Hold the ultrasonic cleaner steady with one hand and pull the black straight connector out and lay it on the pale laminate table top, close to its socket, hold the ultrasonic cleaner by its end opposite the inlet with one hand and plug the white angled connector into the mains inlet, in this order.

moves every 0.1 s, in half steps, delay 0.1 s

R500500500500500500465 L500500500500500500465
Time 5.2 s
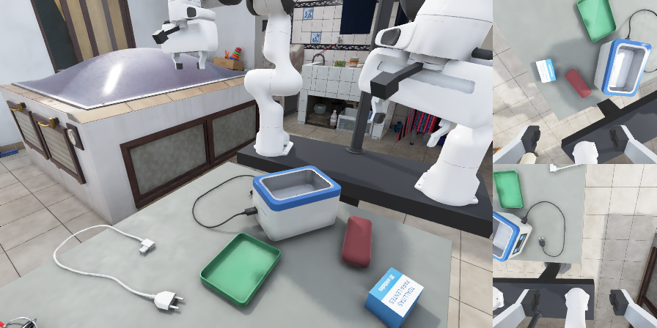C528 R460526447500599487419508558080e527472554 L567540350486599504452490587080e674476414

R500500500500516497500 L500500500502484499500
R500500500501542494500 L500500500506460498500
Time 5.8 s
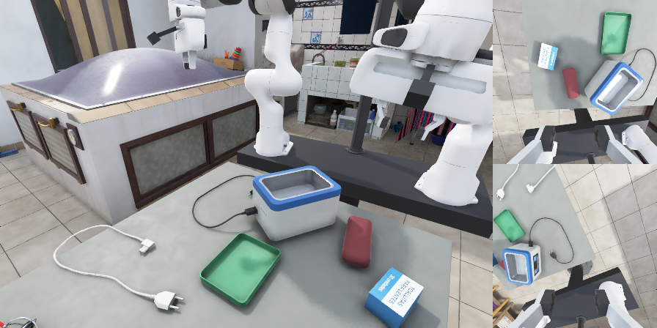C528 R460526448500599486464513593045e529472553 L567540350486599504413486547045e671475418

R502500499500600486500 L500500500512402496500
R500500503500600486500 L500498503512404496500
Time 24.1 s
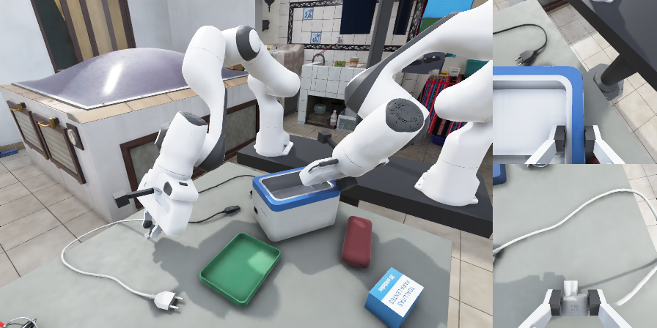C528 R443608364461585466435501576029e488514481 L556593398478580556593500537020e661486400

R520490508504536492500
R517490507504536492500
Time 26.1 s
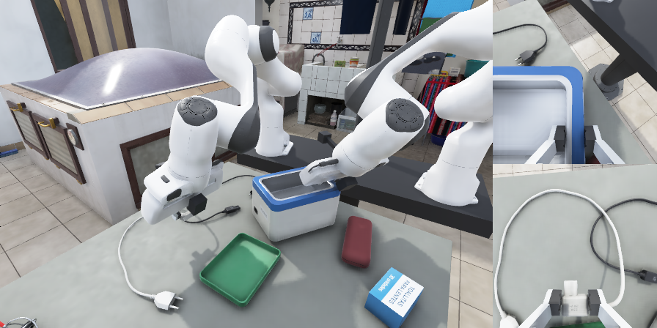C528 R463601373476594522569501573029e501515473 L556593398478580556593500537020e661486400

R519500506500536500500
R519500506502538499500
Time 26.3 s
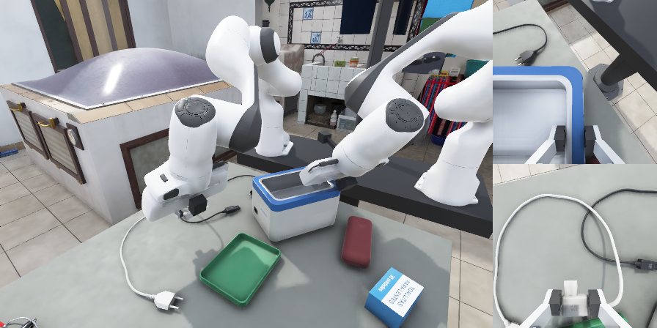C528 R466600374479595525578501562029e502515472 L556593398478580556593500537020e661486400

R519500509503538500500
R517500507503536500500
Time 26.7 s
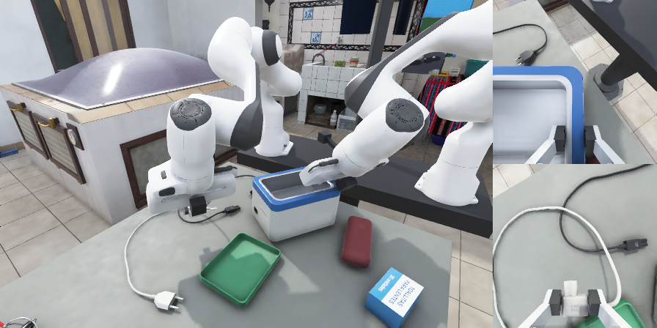C528 R470600375487594531593500537029e503517471 L556593398478580556593500537020e661486400

R519502506503536500500
R519502506504536499500
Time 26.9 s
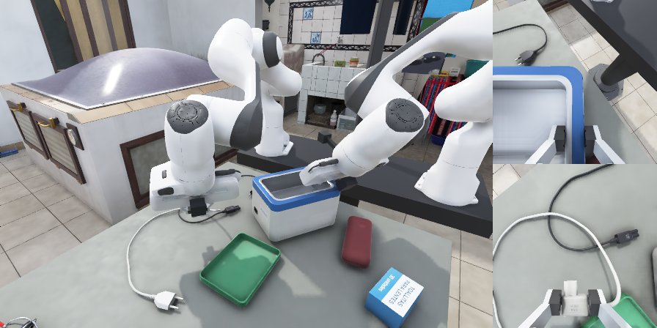C528 R472601376491594533597501523029e503518470 L556593398478580556593500537020e661486400

R520504508504536499500
R520504508504536499500
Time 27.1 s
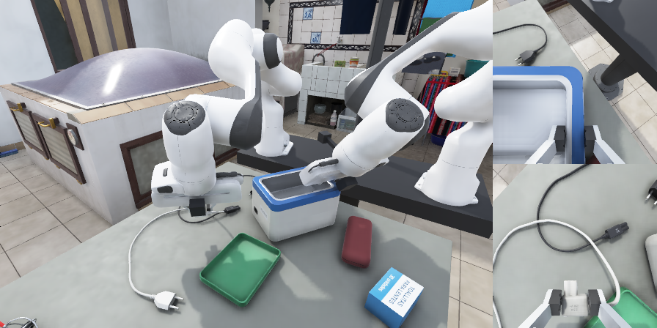C528 R474601376496593535600500509029e503519470 L556593398478580556593500537020e661486400

R519502506504536499500
R518504505506536498500
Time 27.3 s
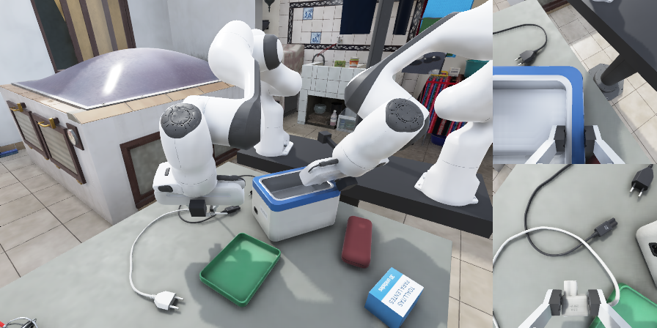C528 R476601377501593537600500495029e503519469 L556593398478580556593500537020e661486400

R519506506506536498500
R519506506507536495500
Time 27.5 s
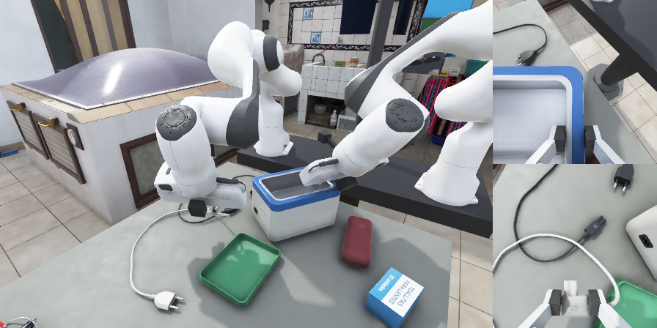C528 R478602378507592538598500481029e503521469 L556593398478580556593500537020e661486400

R517506507507536495500
R517508507507538495500
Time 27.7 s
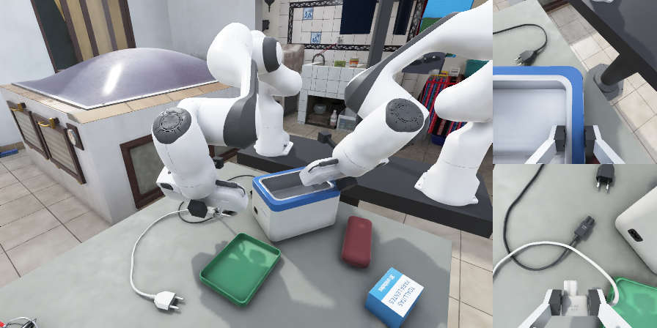C528 R480603378513591539595500467029e503521469 L556593398478580556593500537020e661486400

R519508506507536495500
R518506505507536495500
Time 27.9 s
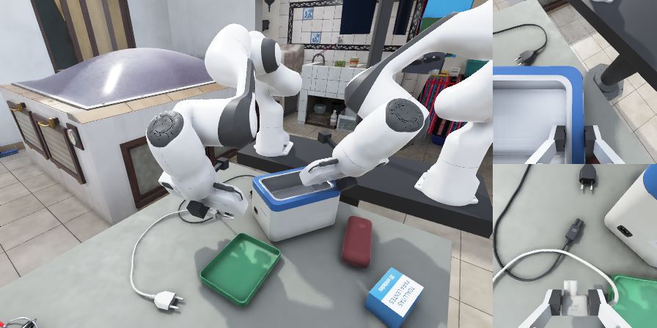C528 R482603379520590539589500454029e502522469 L556593398478580556593500537020e661486400

R519508506507536495500
R519508506505536494500
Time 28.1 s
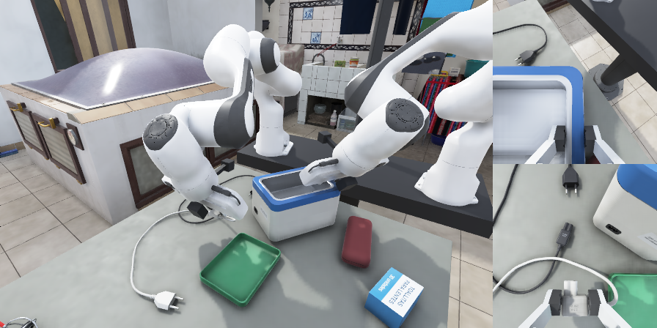C528 R484604380527589538582500442029e501522469 L556593398478580556593500537020e661486400

R518508505507536493500
R518508505506536491500
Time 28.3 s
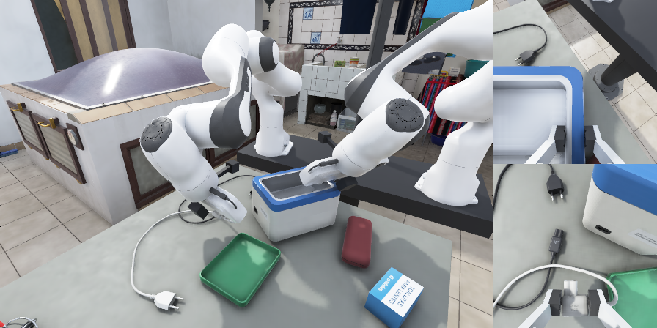C528 R487605380534587536573500431029e501520470 L556593398478580556593500537020e661486400

R521510505505536489500
R518510505503534490500
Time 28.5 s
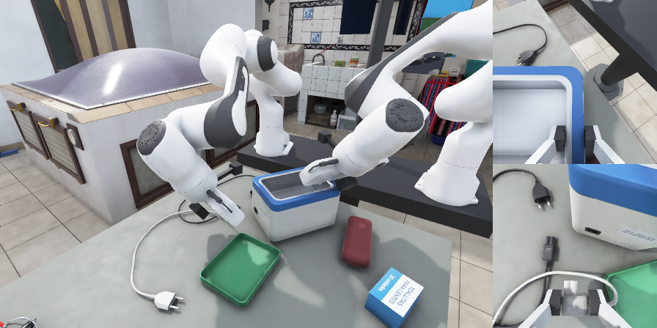C528 R489606381541585533562500422029e499520471 L556593398478580556593500537020e661486400

R517508503504532492500
R515506504504528492500
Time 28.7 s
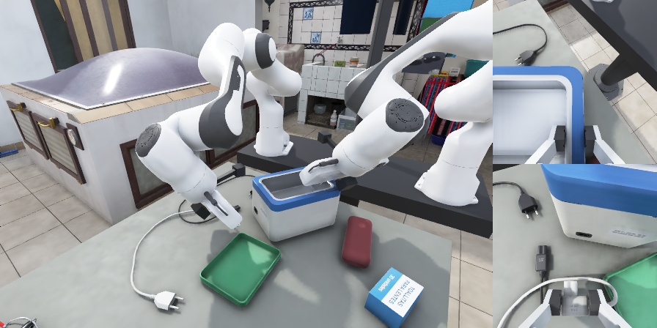C528 R491607381548583528551499414029e498518472 L556593398478580556593500537020e661486400

R510504503503522493500
R504504502
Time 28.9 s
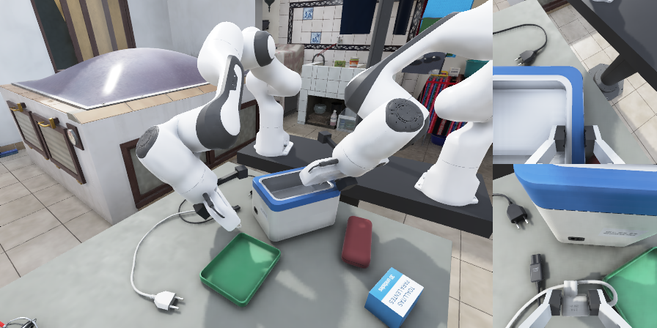C528 R492608382554581524541500409029e498516473 L556593398478580556593500537020e661486400

hold
hold
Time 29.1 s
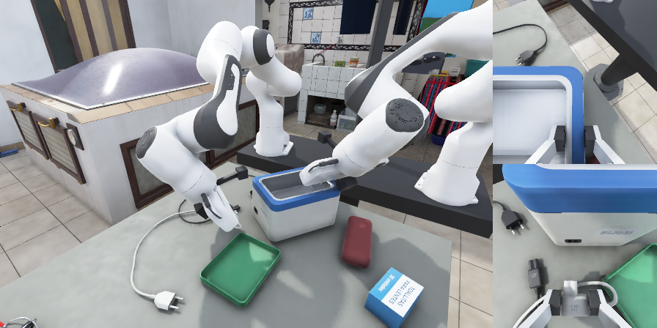C528 R493609382556580522537499407029e497516474 L556593398478580556593500537020e661486400

hold
R510502503
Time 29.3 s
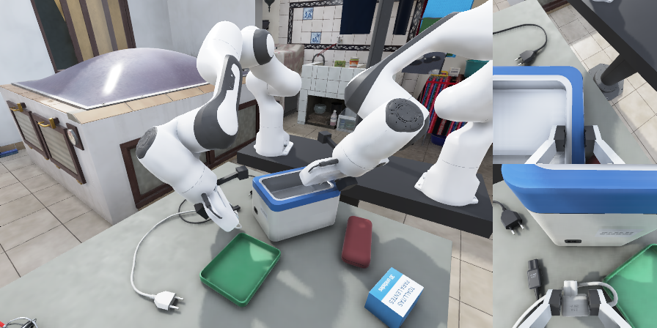C528 R493609382556580522537499407029e497516474 L556593398478580556593500537020e661486400

R519504506500502500500
R531504510
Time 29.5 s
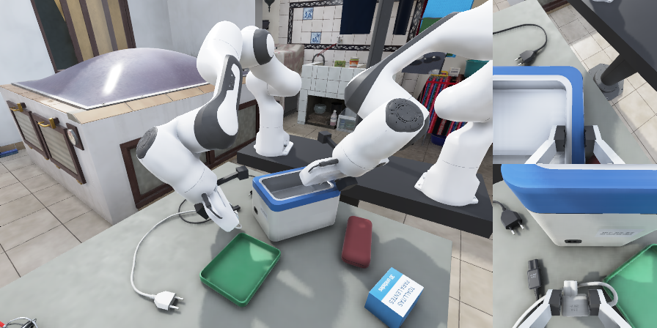C528 R494609382556580522537499407029e498515474 L556593398478580556593500537020e661486400

R535504512
R535504512502500499500
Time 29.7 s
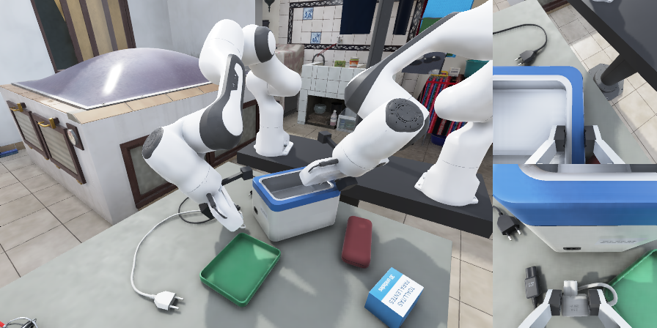C528 R497609383556580521536499407029e499513475 L556593398478580556593500537020e661486400

R530504511
R521502510
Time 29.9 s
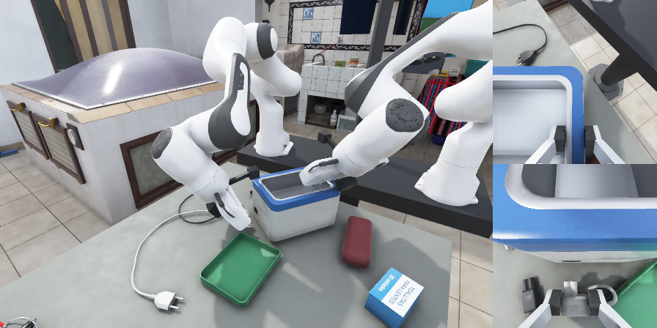C528 R501610385556580522536500407029e500511475 L556593398478580556593500537020e661486400

R517500507
R512498504
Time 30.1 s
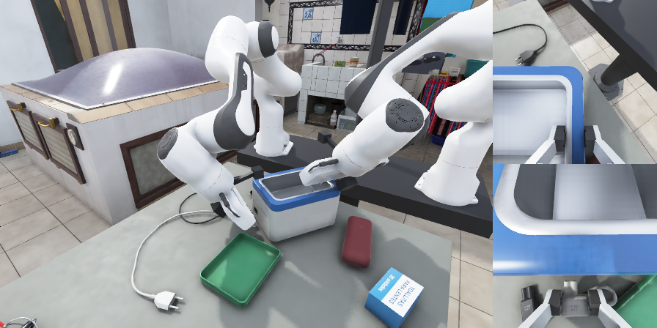C528 R503610386557579522536500407029e501510476 L556593398478580556593500537020e661486400

R512500504
R510502503
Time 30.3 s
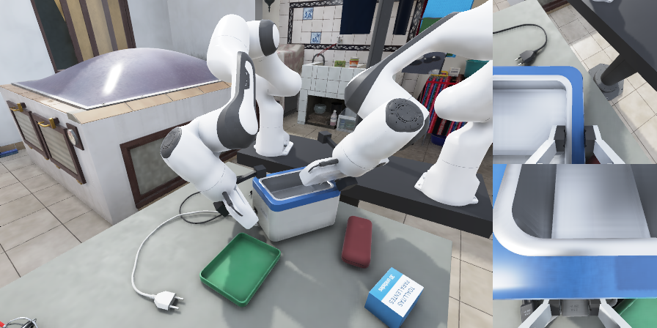C528 R505610386557579522536500407029e501509476 L556593398478580556593500537020e661486400

R507500503
R504500502
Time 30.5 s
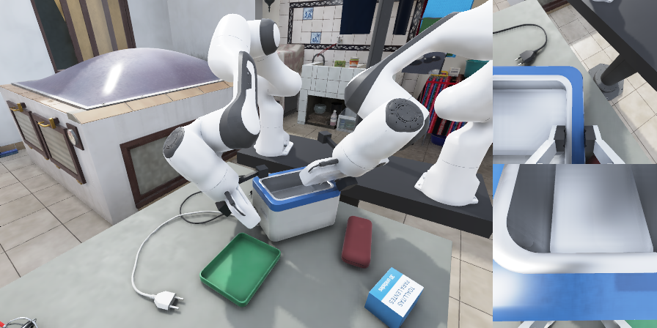C528 R506610386557580522536500407029e501509476 L556593398478580556593500537020e661486400

L500500500500500500500
hold
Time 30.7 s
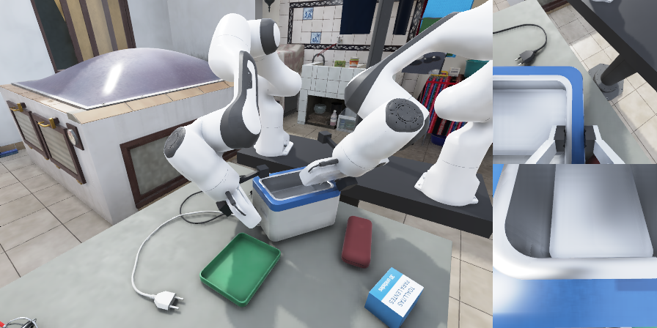C528 R506610387557579522536500407029e502509476 L556593398478580556593500537020e661486400

hold
R504500502
hold
R507500503
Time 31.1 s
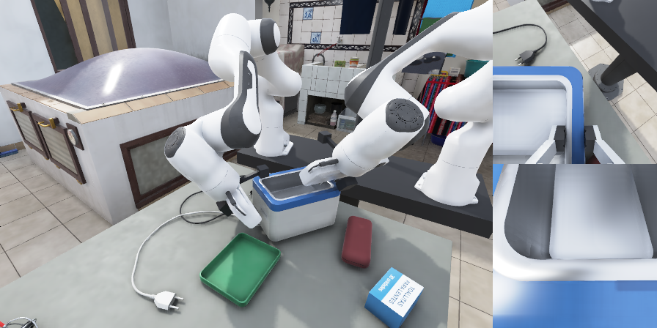C528 R506610387557580522536500407029e502508477 L556593398478580556593500537020e661486400

R510500503
R511500505
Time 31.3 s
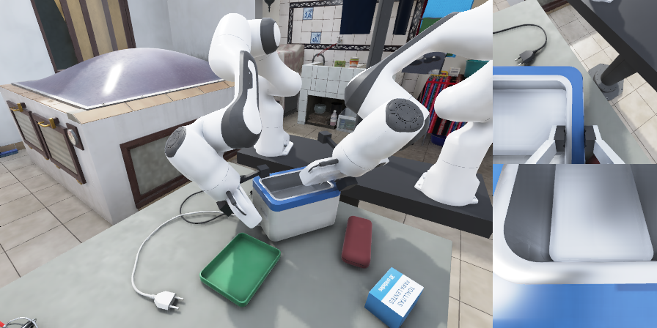C528 R507610387557580522536500407029e502508477 L556593398478580556593500537020e661486400

hold
R506500501
